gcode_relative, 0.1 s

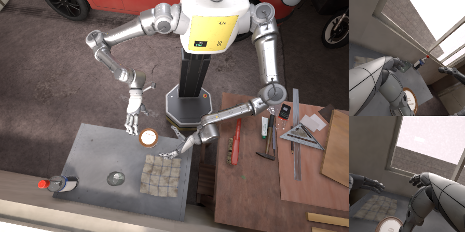R 553 -362 1148, 53 21 -82, 83 -33 45, 104, tips 7 -26 126, 25 128 125, 7 128 125, -11 129 121. L 627 -249 1103, -43 -86 -27, -90 41 13, 104, tips 7 26 126, 25 -128 125, 7 -128 125, -11 -129 121. Camera 824 -228 1937, -37 3 -93, 3 100 2

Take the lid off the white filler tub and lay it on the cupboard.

T1 G91 G1 X2.6 Y2.8 Z-16.4 A-3.4 B1.5 C1.3 S103.7
T2 G91 G1 X-1.3 Y-7.0 Z-22.1
